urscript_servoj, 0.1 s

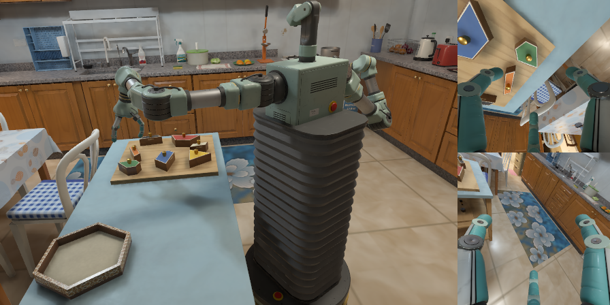R joints -20 40 80 142 -114 106 -124, 288 -417 293, 86 31 -40, 30 -95 -9, 142, tips 0 -82 147, 71 41 147, -71 41 147. L joints 95 83 -87 89 -134 104 101, 444 618 204, 21 18 -96, -61 79 1, 113, tips 0 66 147, 55 -32 147, -55 -32 147. Torso joints 384. Base. Camera -785 911 665, 75 -50 -43, -57 -82 -4
servoj([-0.3576, 0.6931, 1.3905, 2.4852, -1.9815, 1.8468, -2.1658]) # right
rq_move(0) # right
set_thumb([0.000, -0.082, 0.147]) # right
set_index([0.071, 0.041, 0.147]) # right
set_middle([-0.071, 0.041, 0.147]) # right
servoj([1.6513, 1.4474, -1.5198, 1.5570, -2.3372, 1.8200, 1.7616]) # left
rq_move(52) # left
set_thumb([0.000, 0.066, 0.147]) # left
set_index([0.055, -0.032, 0.147]) # left
set_middle([-0.055, -0.032, 0.147]) # left
set_torso([0.384])
set_base([0.000, 0.000, 0.0000])

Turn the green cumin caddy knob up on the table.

servoj([1.6325, 1.3643, -1.5749, 1.4921, -2.4244, 1.9171, 1.7308]) # left
rq_move(82) # left
set_thumb([0.000, 0.060, 0.147]) # left
set_index([0.045, -0.027, 0.147]) # left
set_middle([-0.045, -0.027, 0.147]) # left
set_base([0.000, 0.000, -0.0002])
